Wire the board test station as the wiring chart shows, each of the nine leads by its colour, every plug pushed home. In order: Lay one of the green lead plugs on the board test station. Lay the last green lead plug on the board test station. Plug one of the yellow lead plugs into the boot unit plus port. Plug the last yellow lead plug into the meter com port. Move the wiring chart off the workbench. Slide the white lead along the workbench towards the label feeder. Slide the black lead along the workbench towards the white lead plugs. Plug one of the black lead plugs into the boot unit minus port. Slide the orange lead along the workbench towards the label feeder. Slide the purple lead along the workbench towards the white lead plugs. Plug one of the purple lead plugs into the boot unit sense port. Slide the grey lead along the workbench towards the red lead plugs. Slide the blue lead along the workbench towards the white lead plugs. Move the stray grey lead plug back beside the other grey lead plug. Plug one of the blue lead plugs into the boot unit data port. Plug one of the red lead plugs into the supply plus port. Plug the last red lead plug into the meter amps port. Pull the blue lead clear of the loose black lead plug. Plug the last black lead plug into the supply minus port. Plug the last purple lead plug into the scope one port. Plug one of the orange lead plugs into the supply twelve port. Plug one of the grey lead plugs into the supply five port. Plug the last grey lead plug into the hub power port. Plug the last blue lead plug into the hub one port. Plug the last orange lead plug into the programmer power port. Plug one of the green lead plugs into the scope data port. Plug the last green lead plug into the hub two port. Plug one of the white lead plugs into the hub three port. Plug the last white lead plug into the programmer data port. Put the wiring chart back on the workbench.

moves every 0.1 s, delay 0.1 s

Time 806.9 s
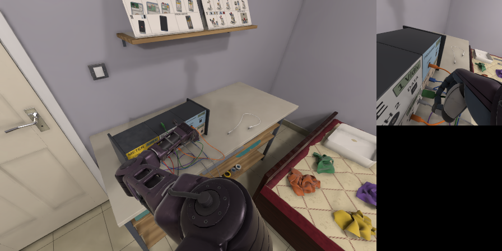C539 R499642400465588533580510560000t514529591i517540591m506538552r491535547l482535543e463595312 E434539

R498500501496509499500
R496500502494511498500
R496499501495510497500
R497499501497507498500
hold
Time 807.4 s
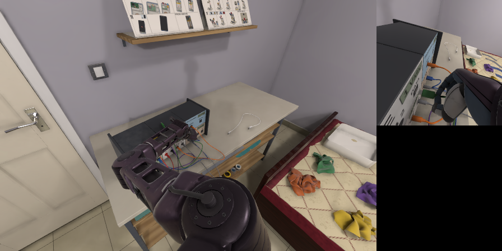C539 R498642400472591531587511547000t514529591i517540591m506538552r491535547l482535543e461590314 E434539

hold
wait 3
R501499498
hold
hold
R500499498
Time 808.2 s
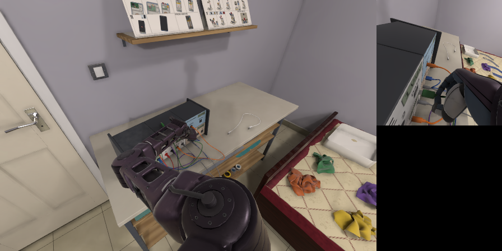C539 R498642401472591531588511546000t514529591i517540591m506538552r491535547l482535543e461589315 E434539

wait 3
R499499500
R498499502
R498498502
R498499502
R498499501
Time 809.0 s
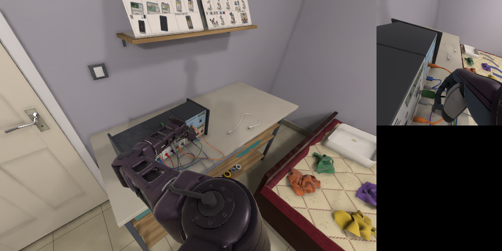C539 R497642401472591531588511546000t514529591i517540591m506538552r491535547l482535543e461589315 E434539

R498499501
R498499501
hold
hold
R498500500
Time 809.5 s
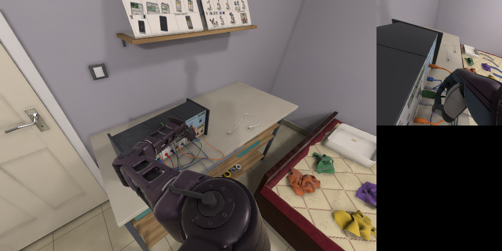C539 R496642402472591531588511546000t513529591i516540591m506538552r491535547l482535543e461589316 E434539

hold
hold
hold
hold
R498499499
